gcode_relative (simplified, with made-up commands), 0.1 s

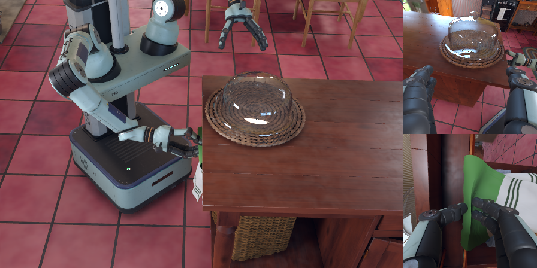R 643 -109 763, 79 61 -8, -6 -6 -100, 7, tips 0 -16 175, 15 14 176, -15 14 176. L 489 258 991, 71 -46 -53, -48 -87 11, 152, tips 0 92 177, 15 -91 178, -15 -91 178. Camera 1575 -1019 2022, -52 52 -68, 67 74 4

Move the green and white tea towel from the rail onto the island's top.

T1 G91 G1 X-3.1 Y-4.3 Z1.5 A0.0 B0.0 C0.0 S2.4
T1 M100 (thumb) 0.0 1.5 0.2
T1 M100 (middle) 0.0 -1.1 0.3
